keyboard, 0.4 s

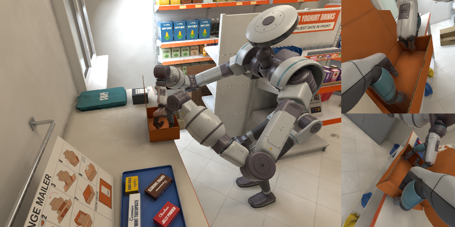R -89 671 1125, -26 96 14, 11 17 -98, 0, tips 22 43 153, 25 68 152, 9 57 76. L -63 675 950, 1 100 1, 83 0 -56, 41, tips 23 -15 154, 21 -97 155, 9 -54 93. Base. Camera 1509, -2 52 86, 100 3 0

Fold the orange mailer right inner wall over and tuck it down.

R> r1 L> d4 r76 s19 q5 x7 thumb -1 -7 -1 index 1 2 0
